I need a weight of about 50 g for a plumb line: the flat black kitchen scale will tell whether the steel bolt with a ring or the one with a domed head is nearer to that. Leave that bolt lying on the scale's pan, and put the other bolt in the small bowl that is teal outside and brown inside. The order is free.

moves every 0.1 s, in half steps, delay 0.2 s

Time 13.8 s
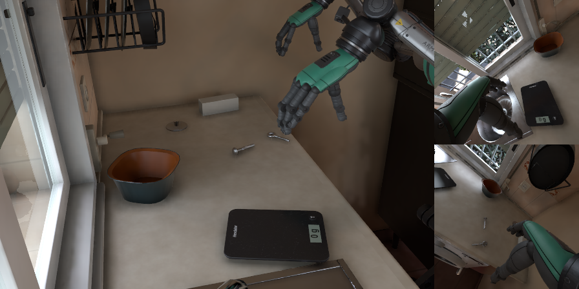C528 R558597573499600500402500479096t515488623i521606624m504606625r487607622l472604602e636605608 L542590437500600500598500521096t515512623i521394624m504394625r487393622l472396602e621582391

hold
R500506500 L500506500e496516501
R498520500e489528496 L498520500e483544507
R498538498e480554491 L496542501500500498500e473576510
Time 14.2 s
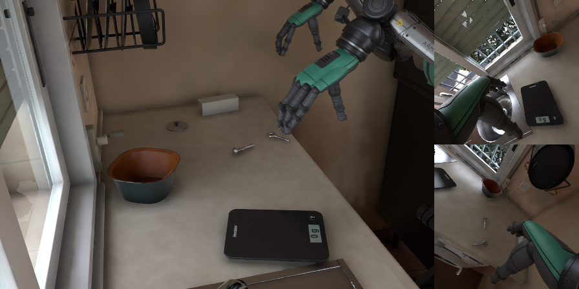C528 R558597573499600500402499479096t515488623i521606624m504606625r487607622l472604602e636605608 L542590437500600500598500521096t515512623i521394624m504394625r487393622l472396602e621582391

R496554499500500498500e474574488 L494558501e469592511
R496560499e473582486 L496562501e471596509
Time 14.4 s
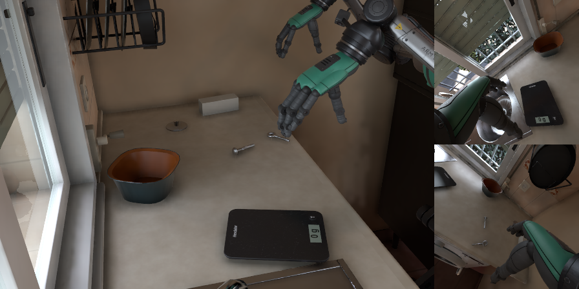C528 R558600573500600500402500479096t515488623i521606624m504606625r487607622l472604602e636608607 L542593437500600500598500521096t515512623i521394624m504394625r487393622l472396602e620586391

R498556500e476578488 L500556500e475588508
R502544500e478564491 L502544500e477574508
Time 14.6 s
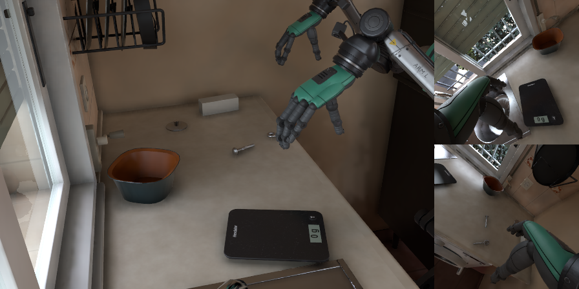C528 R557606573500600500402500479096t515488623i521606624m504606625r487607622l472604602e633615606 L541599437501600500598499522096t515512623i521394624m504394625r487393622l472396602e617595392

R504538501e479558493 L502538502e477568508
R502542502e476564492 L502542502e473574510
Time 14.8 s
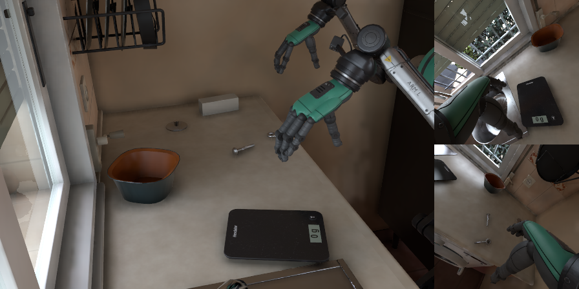C528 R557613573500600500402500479096t515488623i521606624m504606625r487607622l472604602e629627604 L541606437501600500598499522096t515512623i521394624m504394625r487393622l472396602e613608393

R502538502e476560492 L502536502e472572515
R502524500e479542495 L504520501e473560519
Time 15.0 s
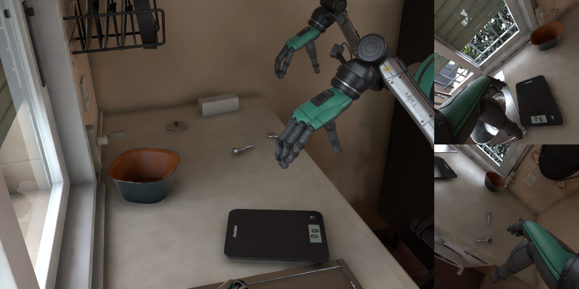C528 R557616573500600500402500479096t515488623i521606624m504606625r487607622l472604602e628630604 L541609437501600500598499522096t515512623i521394624m504394625r487393622l472396602e612612394

R504504499500500502500e488520498 L506502501e483534517
Le493512509
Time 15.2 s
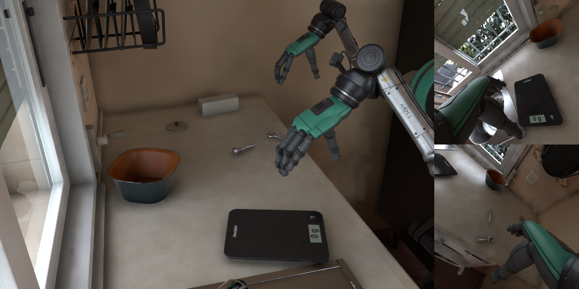C528 R557620573500600500402500479096t515488623i521606624m504606625r487607622l472604602e626636603 L541613437501600500598499522096t515512623i521394624m504394625r487393622l472396602e609619395

R504494501
L502502500
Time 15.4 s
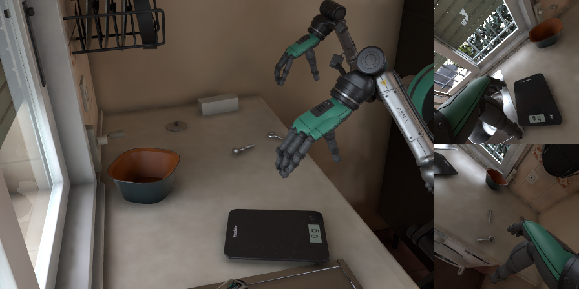C528 R557620573499600500402499479096t515488623i521606624m504606625r487607622l472604602e624639603 L541612437500600500598500522096t515512623i521394624m504394625r487393622l472396602e607623397

hold
hold
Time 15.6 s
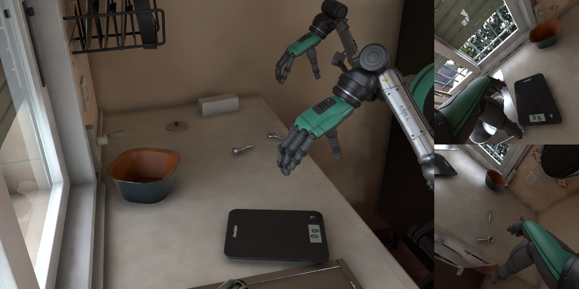C528 R558619573499600500402499479096t515488623i521606624m504606625r487607622l472604602e624639603 L542612437500600500598500522096t515512623i521394624m504394625r487393622l472396602e607623397

R500502500m500497500
R502500500i498500500m500480498r500487501l500497502 L500500500500500502500
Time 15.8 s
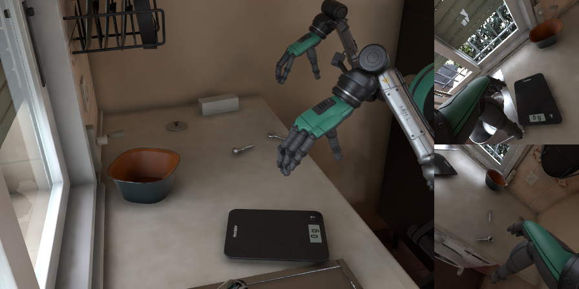C528 R557620573499600500402499479096t515488623i521606624m504606625r487607622l472604602e624639603 L542613437501600500598499522096t515512623i521394624m504394625r487393622l472396602e607623397

Ri496500500m501453483r500460494l502476507
Ri495500500m502444459r502439468l506444494
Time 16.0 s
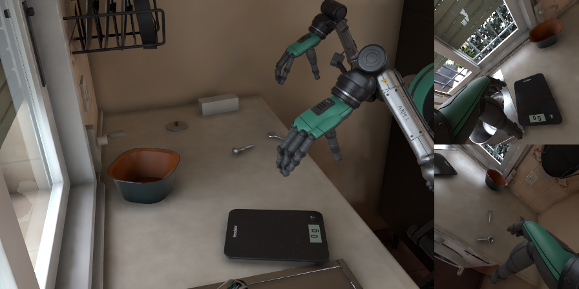C528 R558620573499600500402499479096t515488623i521606624m504604625r487606622l472604602e624639603 L541613437501600500598499522096t515512623i521394624m504394625r487393622l472396602e607623397

Rm502460454r503449451l507439465
Ri498500500m501484467r502475452l504461454
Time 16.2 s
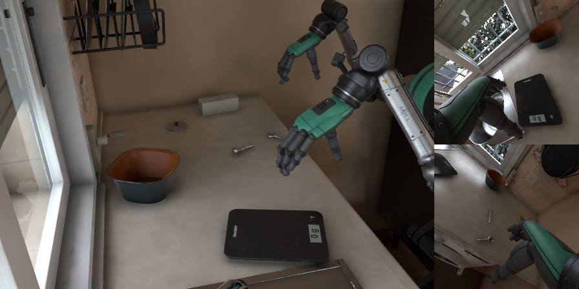C528 R558620573499600500402499479085t515488623i518605624m505571617r487579620l473589608e624639603 L542613437500600500598500522096t515512623i521394624m504394625r487393622l472396602e607623397

Rm501497486r501495473l502490464
Rl500500488
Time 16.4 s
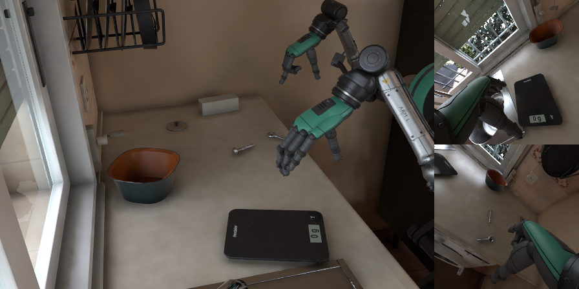C528 R558620573499600500402499479071t515488623i516604624m506544579r490540576l479538575e624639603 L541613437500600500598500522096t515512623i521394624m504394625r487393622l472396602e607624397

R500500500t500501500i500499500l501501494
R486522498500488500500t500506501i500493501e506510499
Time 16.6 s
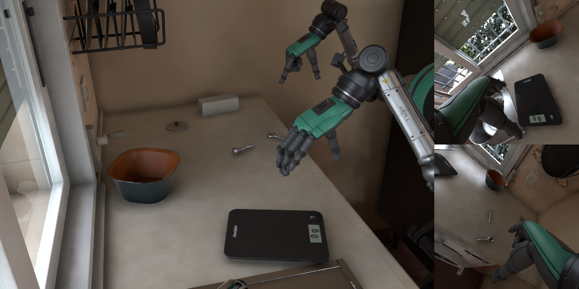C528 R558620573499600500402499479072t515488623i516605624m506544575r490540567l478538563e624639603 L541613437500600500598500522096t515512623i521394624m504394625r487393622l472396602e607624397

R467550497500472500500t500512501i500489501e510522498
R449582498500458500500t500514501i499486498e509536492
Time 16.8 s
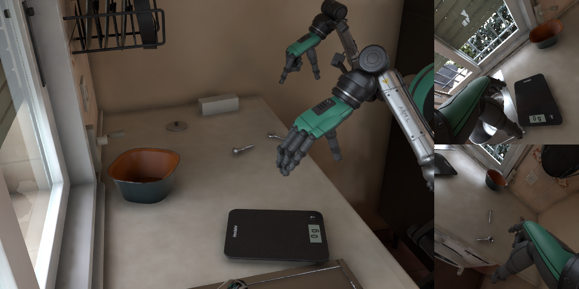C528 R557620573499600500402499479070t515489623i516604624m506544575r490540566l479538561e624639603 L542613437500600500598500522096t515512623i521394624m504394625r487393622l472396602e607624397

R439600498500450500500t500513496i500486492
R437610496500446500500t500512489i500486484
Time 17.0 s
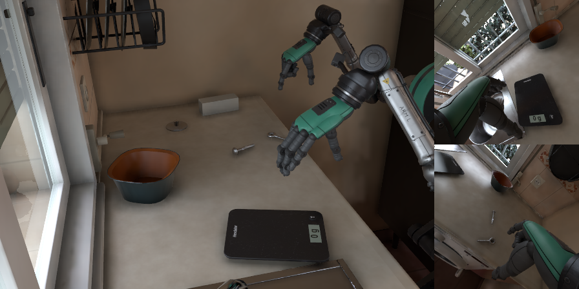C528 R554626572499600500405500467058t515496624i516596625m506544575r490540566l479539559e625640603 L542613437500600500598500522096t515512623i521394624m504394625r487393622l472396602e607623397

R442612495500446500500t500512483i501489485
R457600497498452500500t500509486i501490491
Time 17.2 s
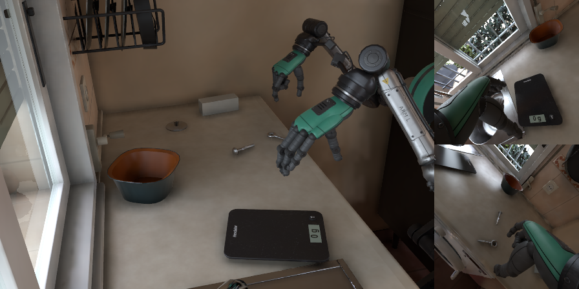C528 R547637572500600500413500451044t515505623i515585620m506544575r490540566l479539559e626644602 L541613437500600500598500522096t515512623i521394624m504394625r487393622l472396602e607623397

R475582498498462500500t501511492i501490497
R490552500500476502500t501511497i501489500
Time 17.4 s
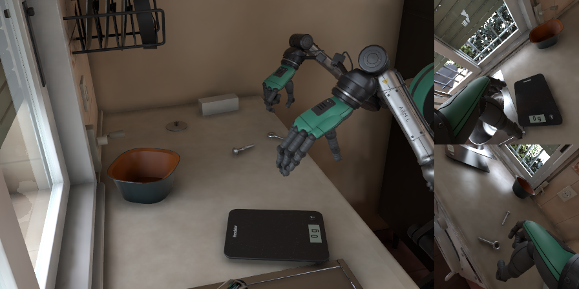C528 R541650572501600500426501433031t516515609i516576608m506544575r490540566l479539559e625648600 L541613437500600500598500522096t515512623i521394624m504394625r487393622l472396602e607624397

Rt502510499i501495500
R500502500t500505500i500499500
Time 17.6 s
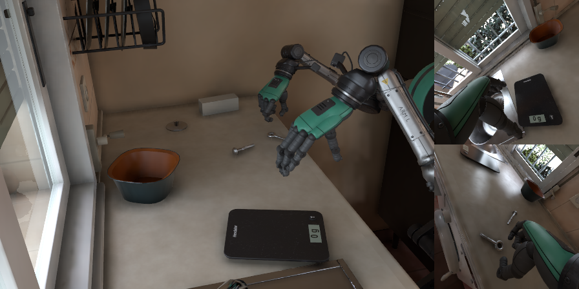C528 R540656572501600500432500427024t516519607i517571608m506544575r490540566l479539559e624649599 L541613437500600500598500522096t515512623i521394624m504394625r487393622l472396602e607624397

Rt500502498i501495497m500500498r500500499l500500499
Rt499496500i500498500m500500499r500500499l500500501
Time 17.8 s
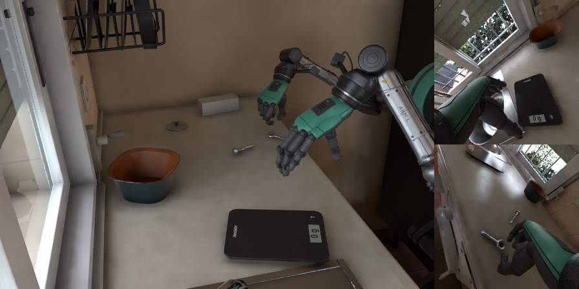C528 R539657572500600500434500425016t517525607i517567608m506544575r490540566l479539559e624650599 L541613437500600500598500522096t515512623i521394624m504394625r487393622l472396602e607624397

Rt500501500r500500501
Rt500502500i500498500r500500501l501500500
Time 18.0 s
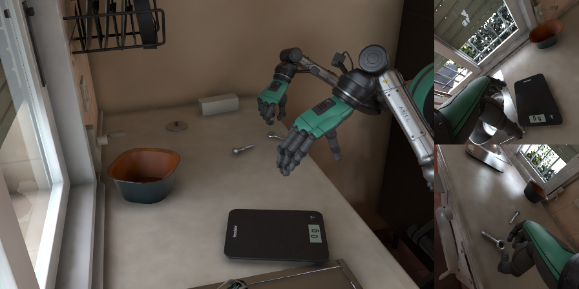C528 R539657572500600500434500425014t517526606i518565606m506544573r490540565l479539559e624650599 L542613437500600500598500522096t515512623i521394624m504394625r487393622l472396602e607623397

R501502494t501500500i500500501m500500501l501500500
R504516473t501501500i500499500
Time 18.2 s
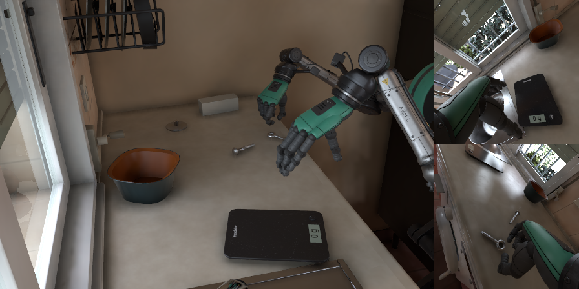C528 R539657572500600500433500425014t517525606i517566608m506544574r490540566l479539560e624650599 L541613437500600500598500522096t515512623i521394624m504394625r487393622l472396602e607623397

R505532457500502500500t501502500i500501500
R505544459
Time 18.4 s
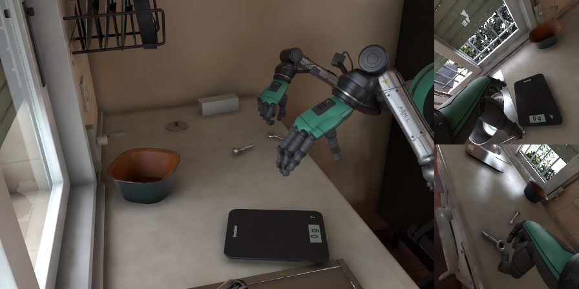C528 R539658571500600500433500425013t517526606i518565608m507544574r490540566l479539560e624651599 L542613437500600500598500522096t515512623i521394624m504394625r487393622l472396602e607624397

R504546473t500501500i500501500
R502540488
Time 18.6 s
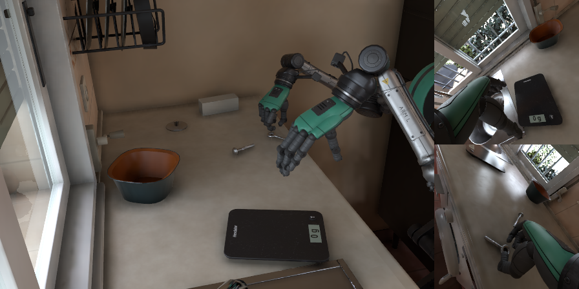C528 R540661566500600500433500426012t518528606i518565608m507544574r490540566l479539560e625653598 L541613437500600500598500522096t515512623i521394624m504394625r487393622l472396602e607624397

R502526498
R500512500
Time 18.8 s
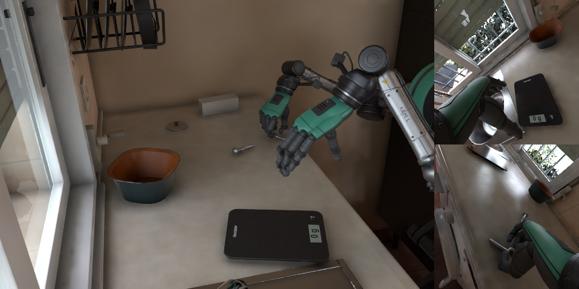C528 R540666564500600501433500426011t518528606i518565608m507544574r490540566l479539560e626655597 L541613437500600500598500522096t515512623i521394624m504394625r487393622l472396602e607624397

R500504500
hold
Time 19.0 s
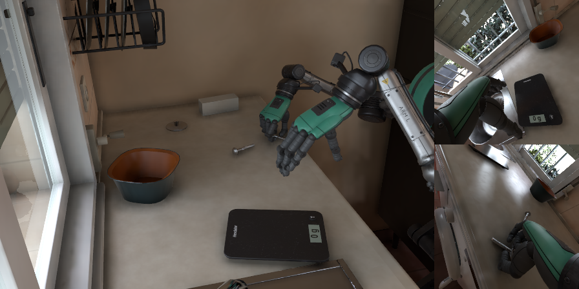C528 R540668564500600500433500426011t518528606i518566607m507544574r490540566l479539560e627657596 L541613437500600500598500522096t515512623i521394624m504394625r487393622l472396602e607624397

R500504502500500498500
hold
hold
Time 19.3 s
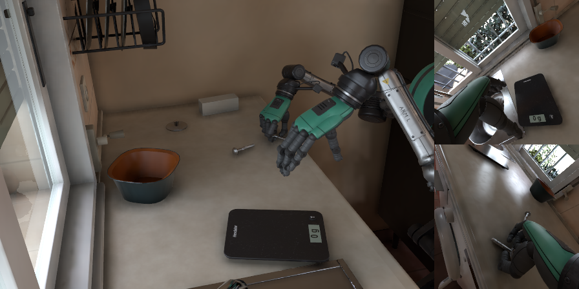C528 R540668564499600500433500426011t518528606i518565607m507544574r490540566l479539560e627657596 L542613437500600500598500522096t515512623i521394624m504394625r487393622l472396602e607624397

R500502500t500501500
R500500500t500505500i500496501
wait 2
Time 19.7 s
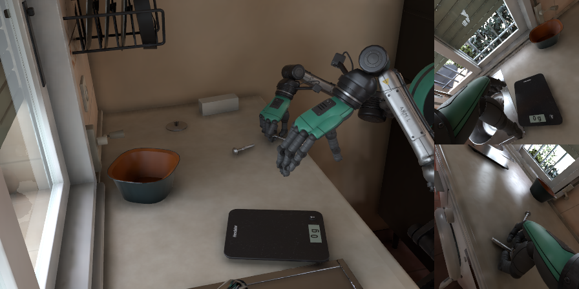C528 R540668564500600500433500426011t518528606i518565607m507544574r490540566l479539560e627657596 L542613437500600500598500522096t515512623i521394624m504394625r487393622l472396602e607624397

Rt500502500i501495500
hold
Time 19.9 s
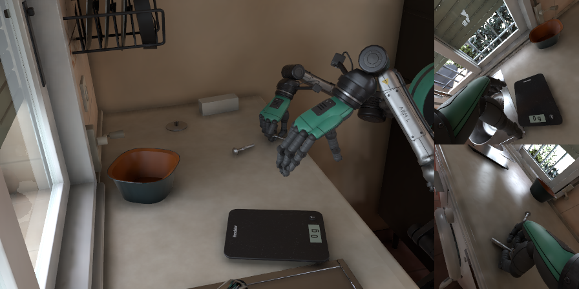C528 R540668564500600500433500426006t518532606i518563608m507544574r490540566l479539560e627657596 L541613437500600500598500522096t515512623i521394624m504394625r487393622l472396602e607624397

Rt500502500i501495500
Rt500502500i500496500
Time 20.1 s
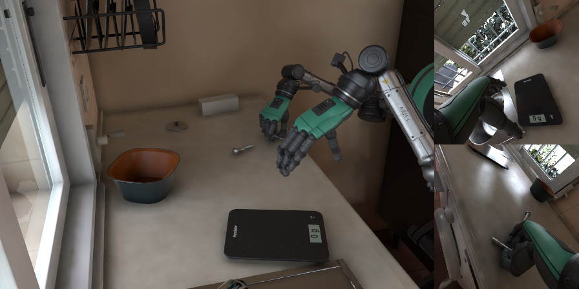C528 R540668564500600500433500426005t518533606i518561608m507544574r490540566l479539560e627657596 L542613437500600500598500522096t515512623i521394624m504394625r487393622l472396602e607624397

Rt500503500i500496500
Ri500496500
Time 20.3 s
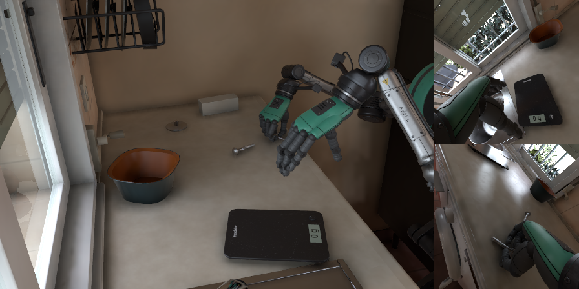C528 R540668564500600500433500426002t518534606i519558607m507544574r490540566l479539560e627657596 L542613437500600500598500522096t515512623i521394624m504394625r487393622l472396602e607624397

Rt500503500i500496500
Rt500500499i500499499r500500499
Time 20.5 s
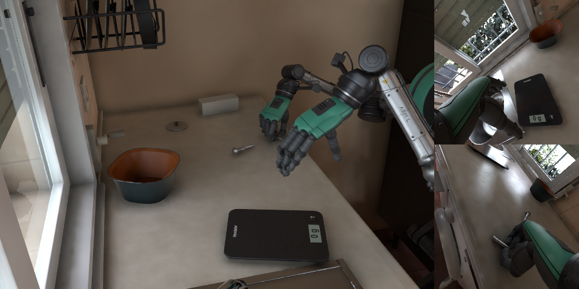C528 R540668564500600500433500426000t518535606i519556607m507544574r490540566l479539560e627657596 L542613437500600500598500522096t515512623i521394624m504394625r487393622l472396602e607624397

Rt501503498i501497498m500500497r500500497l500500498
Rt500502498l500500497
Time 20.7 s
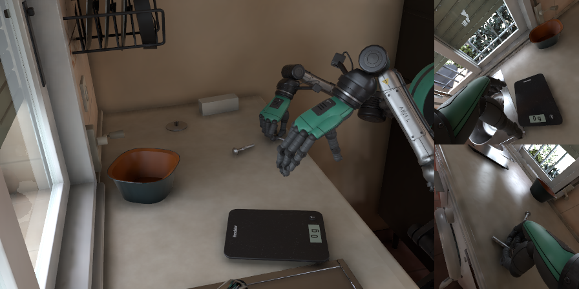C528 R540668564500600500433500426000t518536607i519555608m507544574r490540566l479539560e627657596 L542613437500600500598500522096t515512623i521394624m504394625r487393622l472396602e607624397

Rt500503498m500500497r500500497
Rt500503499m500500497r500500497l500500498
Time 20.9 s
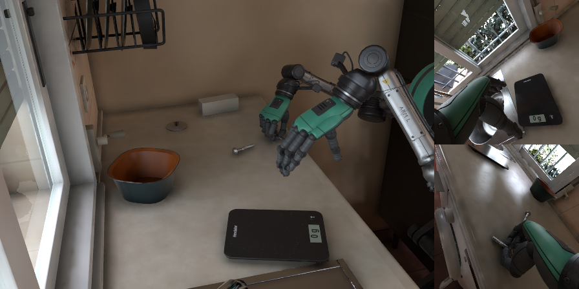C528 R540668564500600500433500426000t518536606i519555607m507544573r490540565l479539559e627657596 L541613437500600500598500522096t515512623i521394624m504394625r487393622l472396602e607624397

Rm500500497r500501498l500501498
R500490500r500501498
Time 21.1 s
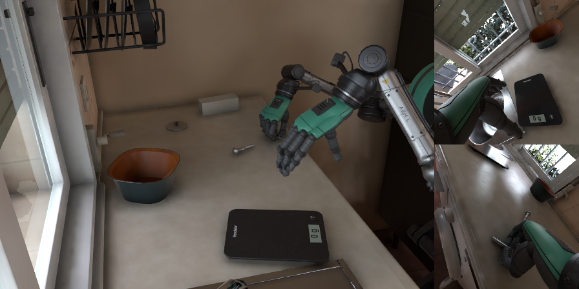C528 R540668564500600500433500426000t518536606i519555607m507544572r490540563l479539557e627657596 L541613437500600500598500522096t515512623i521394624m504394625r487393622l472396602e607624397

R500470498
R499448484500502500500t500503498i500496498m500500498r500501498l500501499
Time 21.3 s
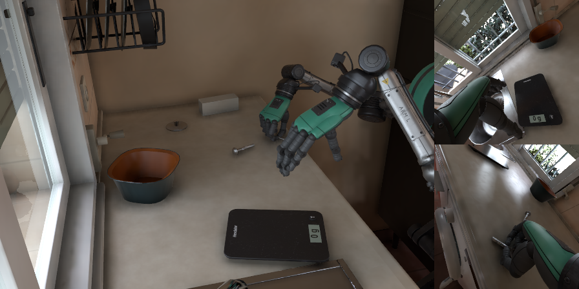C528 R540668564500600500433500426000t518537606i519555607m507544569r490540562l479539556e627657597 L542613437500600500598500522096t515512623i521394624m504394625r487393622l472396602e607624397

R497434460500506500500t501504498i501495498l500501498
R494436428500510500500t501505498i501494498m500500498r500501498
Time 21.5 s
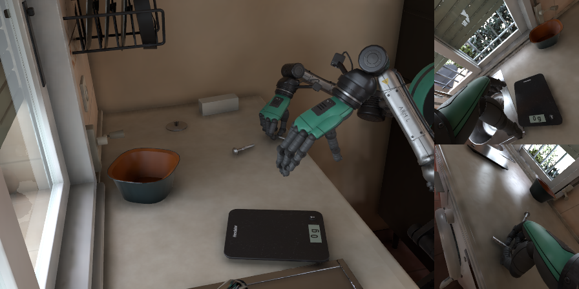C528 R540665563500600500433500426000t518537606i519555607m507544569r490541561l479540555e625654597 L541613437500600500598500522096t515512623i521394624m504394625r487393622l472396602e607624397

R491452396500512500500t501506498i501494497m500501498r500501498l500500498
R488474376500512500500t501507497i501493496m500501498l500500498
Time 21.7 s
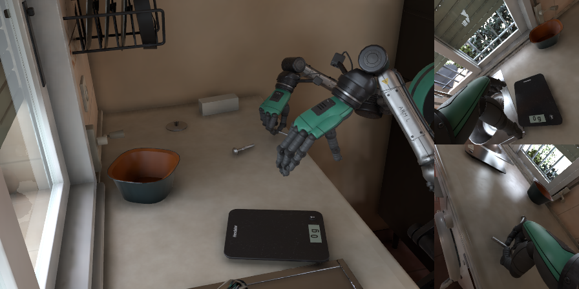C528 R540658559500600500431500428000t518537606i519555607m507544567r490541560l478541554e622650598 L542613437500600500598500522096t515512623i521394624m504394625r487393622l472396602e607623397

R487488370500510500500t501508496i501492495m500501498r499501498l500501498
R486496368498510502500
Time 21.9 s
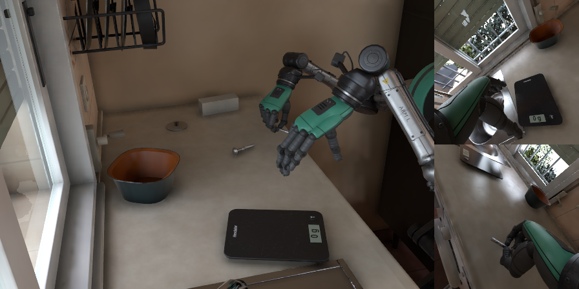C528 R539654551501600501429501430000t518537606i519554608m507544566r490542559l478541553e619649597 L542613437500600500598500522096t515512623i521394624m504394625r487393622l472396602e607623397

R486498366498512502500m500500498r500501498
R486498365498512502500
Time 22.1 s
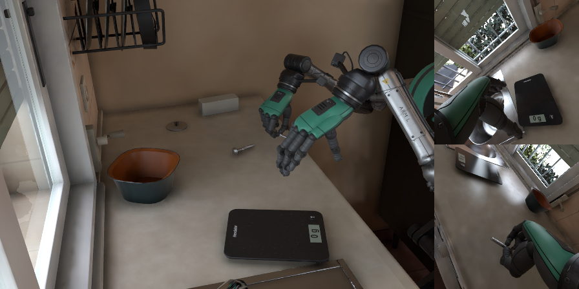C528 R537653534501600501426501433000t518537606i519554608m507545565r490543557l478541552e609649591 L541613437500600500598500522096t515512623i521394624m504394625r487393622l472396602e607623397

R486496365498512500500
R486496365498510500500
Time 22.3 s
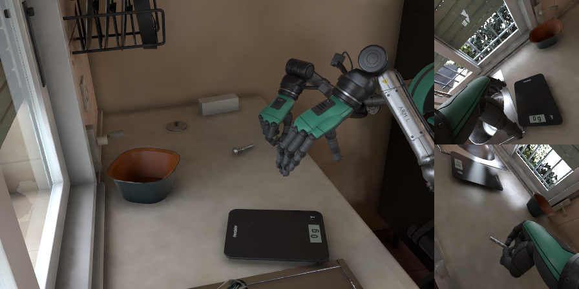C528 R536653524500600501424501435000t518537606i519554608m507545564r490543557l478542551e606650588 L541613437500600500598500522096t515512623i521394624m504394625r487393622l472396602e607624397

R488496366500510502500
R488496368500512502500
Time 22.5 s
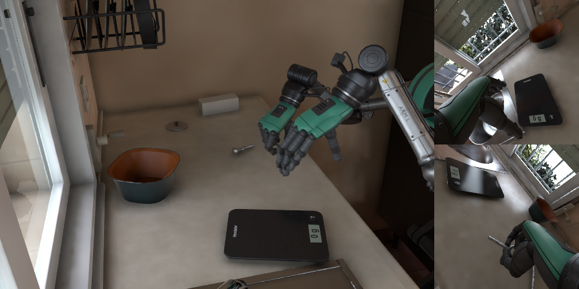C528 R534653511501600500421501439000t518537606i519554608m507545563r490543556l478542551e598651579 L541613437500600500598500522096t515512623i521394624m504394625r487393622l472396602e607623397

R486496368500512502500
R486498366498512500500
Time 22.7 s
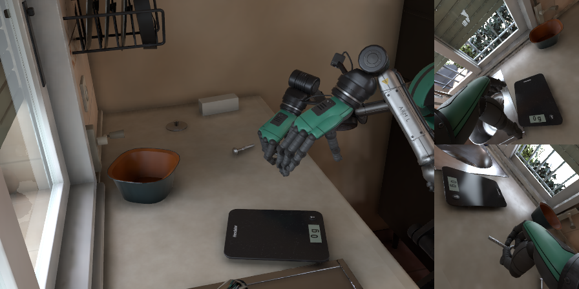C528 R533652494500600501418501442000t518537606i519554608m507545563r490543556l478542551e589651564 L541613437500600500598500522096t515512623i521394624m504394625r487393622l472396602e607623397

R486500366498510500500
R487506370498510502500
